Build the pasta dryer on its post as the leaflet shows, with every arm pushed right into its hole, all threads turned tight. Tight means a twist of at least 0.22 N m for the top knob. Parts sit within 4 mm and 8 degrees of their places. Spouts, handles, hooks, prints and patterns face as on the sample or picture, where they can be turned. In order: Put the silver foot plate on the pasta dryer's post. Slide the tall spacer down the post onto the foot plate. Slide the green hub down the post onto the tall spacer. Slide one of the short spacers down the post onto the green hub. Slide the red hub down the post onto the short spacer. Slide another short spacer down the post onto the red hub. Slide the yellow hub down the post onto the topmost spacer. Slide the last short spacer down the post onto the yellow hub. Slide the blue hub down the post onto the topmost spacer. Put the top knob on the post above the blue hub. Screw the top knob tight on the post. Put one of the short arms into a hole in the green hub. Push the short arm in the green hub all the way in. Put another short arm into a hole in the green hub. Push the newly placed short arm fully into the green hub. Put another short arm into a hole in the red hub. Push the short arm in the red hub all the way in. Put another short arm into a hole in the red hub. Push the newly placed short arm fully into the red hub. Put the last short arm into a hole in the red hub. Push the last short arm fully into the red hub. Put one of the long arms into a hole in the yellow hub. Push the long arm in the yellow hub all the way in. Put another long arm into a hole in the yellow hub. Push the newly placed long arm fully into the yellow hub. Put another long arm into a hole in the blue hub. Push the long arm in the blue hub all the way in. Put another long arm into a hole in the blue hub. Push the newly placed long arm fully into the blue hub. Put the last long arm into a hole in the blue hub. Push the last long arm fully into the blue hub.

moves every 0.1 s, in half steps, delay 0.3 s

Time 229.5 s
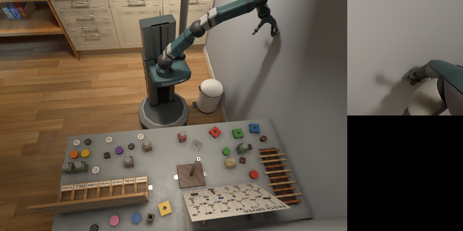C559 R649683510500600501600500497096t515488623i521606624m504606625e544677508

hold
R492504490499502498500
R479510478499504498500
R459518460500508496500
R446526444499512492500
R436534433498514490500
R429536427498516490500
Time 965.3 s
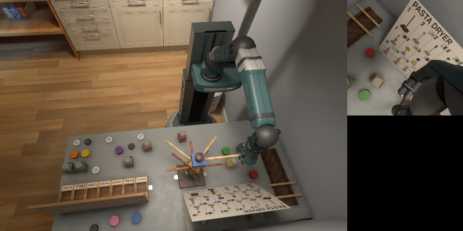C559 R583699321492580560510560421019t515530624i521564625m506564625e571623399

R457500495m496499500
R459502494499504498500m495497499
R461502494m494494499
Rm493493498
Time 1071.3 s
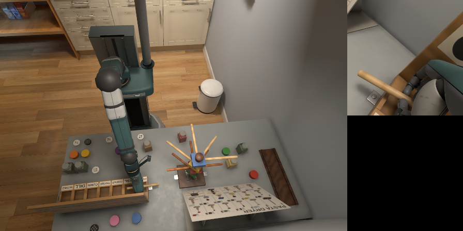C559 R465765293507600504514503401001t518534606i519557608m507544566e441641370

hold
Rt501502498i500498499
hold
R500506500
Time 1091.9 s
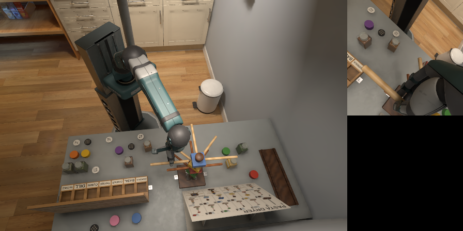C559 R503702309503585447488552584007t516537624i521559625m504558625e466631389

R511500502500500500500
hold
hold
R506498500
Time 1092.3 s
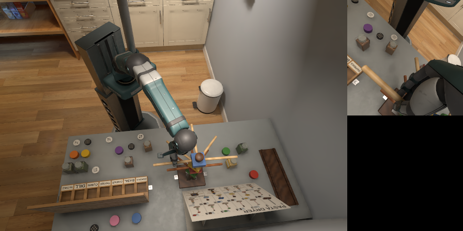C559 R507702309501588452484547587007t516537624i521559625m504558625e469636386

R509498501
R509500501
hold
hold
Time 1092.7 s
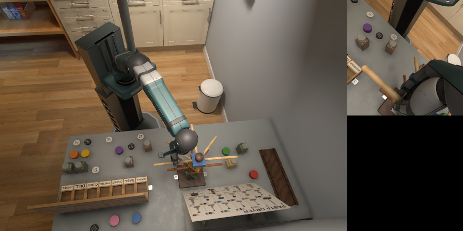C559 R507702309501588452485547587007t516537624i521559625m505558625e470636386

hold
R502500499t500508498i500494498m500497499
R500500500t499500500i500499500m500499500
Rt500498500i500502500m500502500
Rt500496500i500505500m500504500
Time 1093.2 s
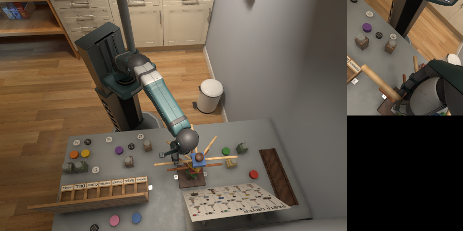C559 R508702309501588452485548587007t517537624i521559625m505558625e470637386

R500500500i500505500m500505500
Rt500497500i500503500
Rt499497500
hold
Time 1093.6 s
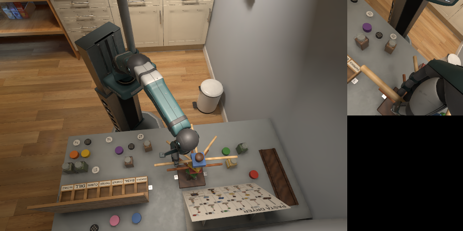C559 R508702309501588452485548587013t517533624i522562625m505561625e470637386

hold
Rt499499500
R489500500497502499500
R469500497497502497500
R445498496494500496500i500501500
R429500495492500495500
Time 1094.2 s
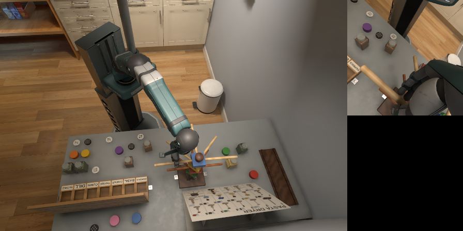C559 R508702309501588452485548587019t516530624i521564625m504564625e470637386

R425500495489500494500
R424500493489502494500
R424500493490502495500
R427500494490502495500
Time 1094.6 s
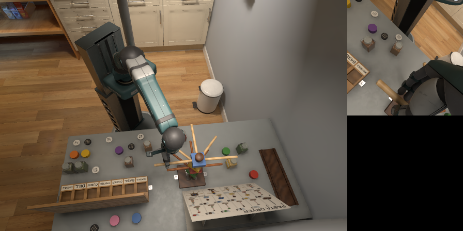C559 R496702308504585448487553584019t516530624i522564625m504564625e463630389

R442496488492502497500
R466490479
R492490473497500499500
R508492477
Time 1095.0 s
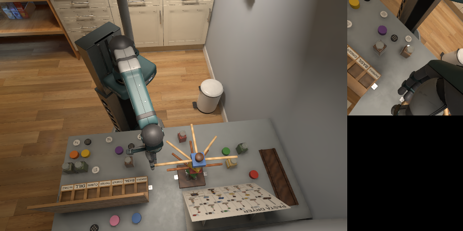C559 R481702306507580441490559580020t516530624i522565625m504564625e455622394

R517494487500500500500
R520496497
R522498500
R523498504m499501500
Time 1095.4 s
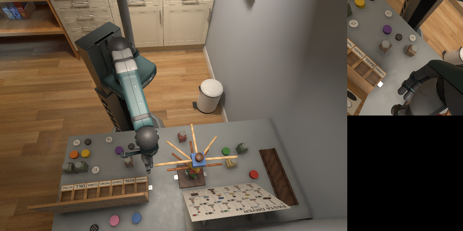C559 R480700301507579440491561579020t516529624i522565625m504564625e453623393

R527498504
R530498506
R534498504
R534500506
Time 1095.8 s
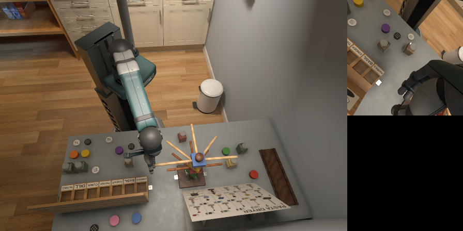C559 R483699301507580440491560579020t516529624i522565625m505564626e455624392

R534500506
R541500506
R543500505m497499499
hold
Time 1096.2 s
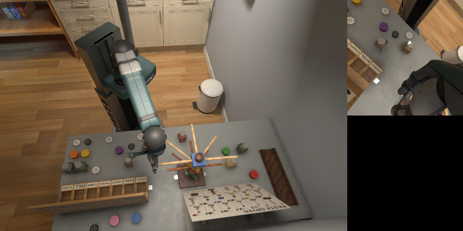C559 R486699302507580440491560580020t516529624i522565625m506565626e456625392

Rm494496498
R537502507m493494498
Rm493492498
R533502507m493491497
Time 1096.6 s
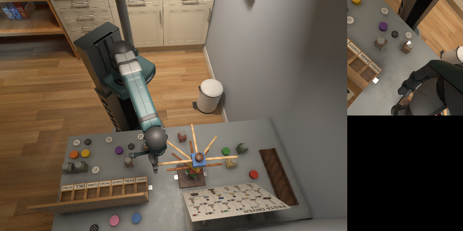C559 R487699302507580441491560580022t516529624i522565625m509569626e457626391

R522504507m493491497
R514504508m493491497
R507504506m494492497
R504504505498504501500m495495498
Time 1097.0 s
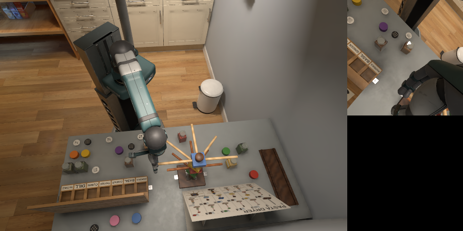C559 R486699302508580441490559580021t516529624i522565625m507567626e457625391

R505502502m496499499
R503500501498504501500m497502501
R503500501m497504502
R497498499m498505502
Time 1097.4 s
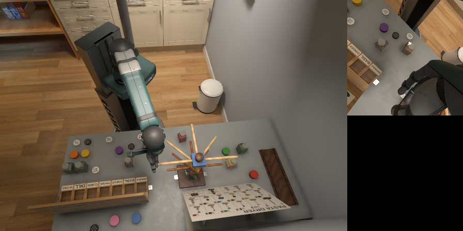C559 R484700303507580441490560580016t516529625i522565625m502557622e456624392

R489494500m498506502
R485482506m499506502
R486464514m501505502
R489454517m503502501
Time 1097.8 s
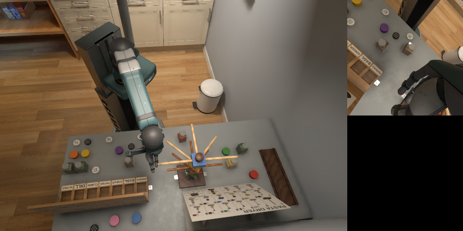C559 R483700302507580440491560579018t516529625i522565625m500560624e455624393

R493458516500500500500m503500500
R497472510m503499500
R500488504
hold
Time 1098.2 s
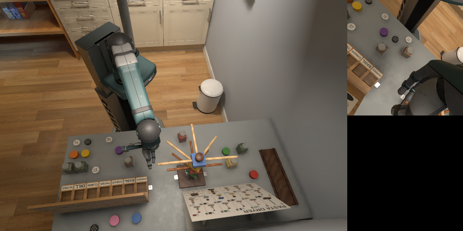C559 R481693305507580440492560579020t516529624i522565625m501565626e453621396

hold
R500490500500508500500t500494500i500506500m500506500
R497482499500516500500t500490500i500510500m500510500
R496474500500524500500
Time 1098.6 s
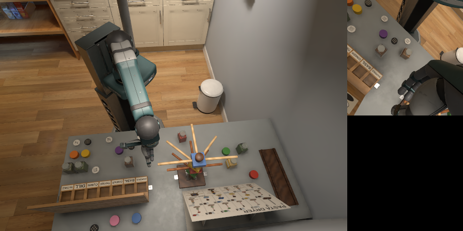C559 R480690306507580440492560579020t516529624i522565625m504564626e452619398

R494470500500530500500
R493464498500534500500
R492460497500538500500
R492460497500540500500
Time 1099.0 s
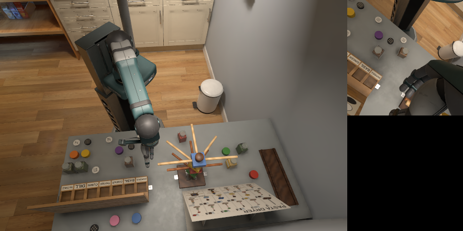C559 R479686306499580440502560580038t515521625i522574625m504574626e452620398

R492460497500538500500
R492460497500538500500
R490460497500540500500
R490460497500540500500
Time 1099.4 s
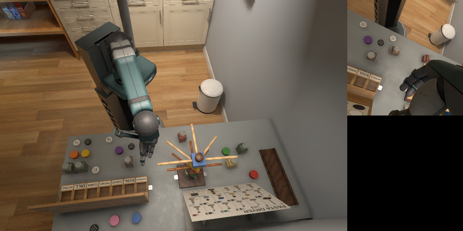C559 R477678306483580442523560576040t515520624i522574625m504574626e453620397

R492460497500538500500
R492462497500538500500
R492462497500540500500
R490462497500540500500
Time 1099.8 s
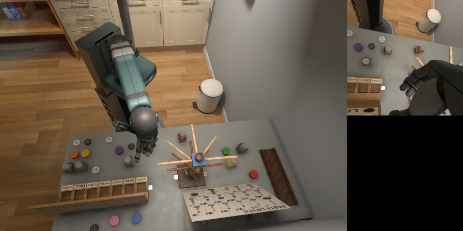C559 R475670305468580449543560567040t515520624i522574625m504574626e453622394

R492462495500538500500
R492466495500534500500
R494472496500530500500
R495476498500524500500
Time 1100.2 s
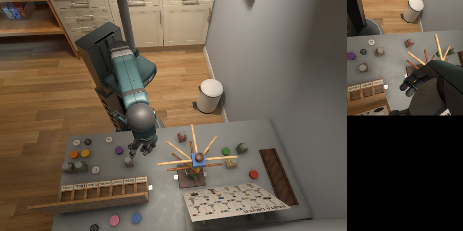C559 R473662305455580460560560553040t515520624i522574625m504574626e454625390

R495480498500518500500
R497490499500512500500
hold
R500498500
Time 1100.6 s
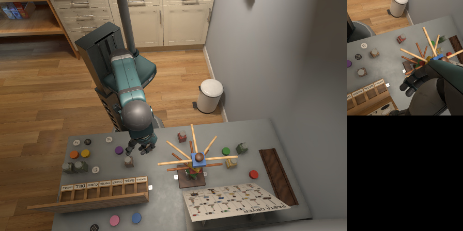C559 R471656305448580470569560540040t515520624i522574625m504574626e455630385

hold
hold
hold
hold
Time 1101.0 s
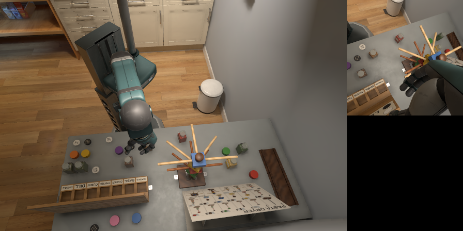C559 R471655305447580472571560537040t515520624i522574625m504574626e455632383

hold
hold
hold
hold
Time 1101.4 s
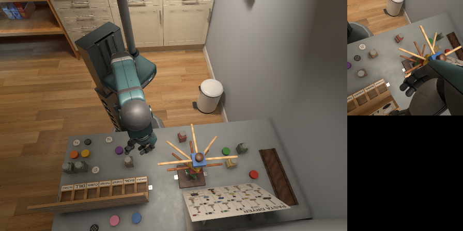C559 R471655305447580472571560537040t515520624i522574625m504574626e455632383

hold
hold
hold
hold
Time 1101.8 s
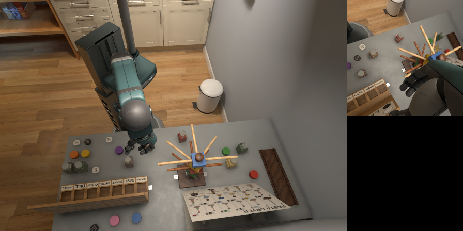C559 R471655305447580472571560537040t515520624i522574625m504574626e455632383

done
